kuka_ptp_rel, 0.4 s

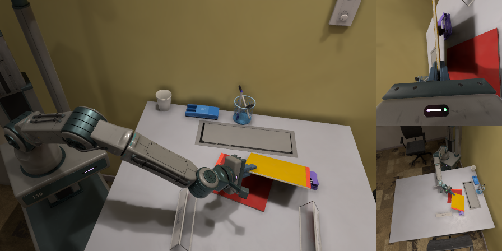R joints -23 56 20 66 69 41 -37, 612 560 95, 2 92 -40, 30 -39 -87, 5. Torso joints 346. Camera 959 56 861, -58 41 -70, 58 82 0

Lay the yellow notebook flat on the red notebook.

PTP_REL {A1 2.18, A2 -1.22, A3 0.67, A4 2.81, A5 0.59, A6 0.55, A7 -2.05}
GRIP(0.5)
